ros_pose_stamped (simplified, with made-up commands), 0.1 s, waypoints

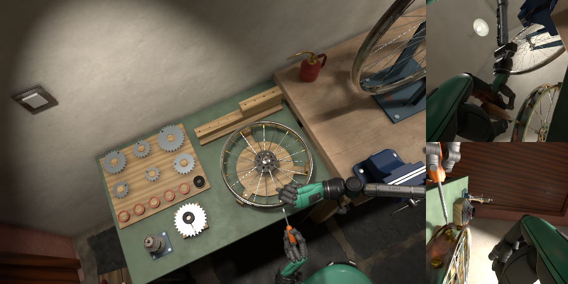R 554 -23 147, 83 36 -42, -25 92 31, 0, tips 21 44 80, 18 46 124, 6 44 75, -10 40 66, -23 39 60. L 429 17 52, 92 -33 22, 38 59 -71, 11, tips 14 -32 124, 24 -58 125, 5 -58 125, -10 -43 56, -22 -41 51. Base. Camera 387 207 1181, 39 -13 -91, -54 -83 -11
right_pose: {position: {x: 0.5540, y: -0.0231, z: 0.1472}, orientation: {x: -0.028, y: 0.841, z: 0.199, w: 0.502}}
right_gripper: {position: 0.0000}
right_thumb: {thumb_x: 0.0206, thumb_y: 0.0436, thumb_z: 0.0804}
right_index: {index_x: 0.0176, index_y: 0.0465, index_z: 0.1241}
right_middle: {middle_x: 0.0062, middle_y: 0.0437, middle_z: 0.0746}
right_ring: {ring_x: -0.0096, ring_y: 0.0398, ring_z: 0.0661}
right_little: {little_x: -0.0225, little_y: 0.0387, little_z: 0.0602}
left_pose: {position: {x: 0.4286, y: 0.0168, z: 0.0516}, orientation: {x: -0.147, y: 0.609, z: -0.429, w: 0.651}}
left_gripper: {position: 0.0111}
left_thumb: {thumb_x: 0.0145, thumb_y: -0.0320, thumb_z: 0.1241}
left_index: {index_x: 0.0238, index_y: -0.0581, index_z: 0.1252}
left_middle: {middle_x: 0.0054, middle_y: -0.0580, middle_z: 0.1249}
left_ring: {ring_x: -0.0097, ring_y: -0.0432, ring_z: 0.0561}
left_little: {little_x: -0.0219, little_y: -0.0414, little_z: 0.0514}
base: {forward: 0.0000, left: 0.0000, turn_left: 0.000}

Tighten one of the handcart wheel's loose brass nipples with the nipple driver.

right_pose: {position: {x: 0.5538, y: -0.0231, z: 0.1473}, orientation: {x: -0.028, y: 0.841, z: 0.199, w: 0.502}}
right_thumb: {thumb_x: 0.0206, thumb_y: 0.0437, thumb_z: 0.0799}
right_index: {index_x: 0.0171, index_y: 0.0471, index_z: 0.1239}
right_middle: {middle_x: 0.0062, middle_y: 0.0437, middle_z: 0.0745}
right_ring: {ring_x: -0.0097, ring_y: 0.0400, ring_z: 0.0667}
right_little: {little_x: -0.0225, little_y: 0.0387, little_z: 0.0601}
left_pose: {position: {x: 0.4282, y: 0.0150, z: 0.0531}, orientation: {x: -0.032, y: 0.630, z: -0.284, w: 0.722}}
left_gripper: {position: 0.0000}
left_thumb: {thumb_x: 0.0161, thumb_y: -0.0513, thumb_z: 0.1178}
left_index: {index_x: 0.0217, index_y: -0.0479, index_z: 0.1214}
left_middle: {middle_x: 0.0053, middle_y: -0.0493, middle_z: 0.1208}
left_ring: {ring_x: -0.0098, ring_y: -0.0434, ring_z: 0.0560}
left_little: {little_x: -0.0216, little_y: -0.0414, little_z: 0.0514}
base: {forward: 0.0000, left: -0.0001, turn_left: 0.000}
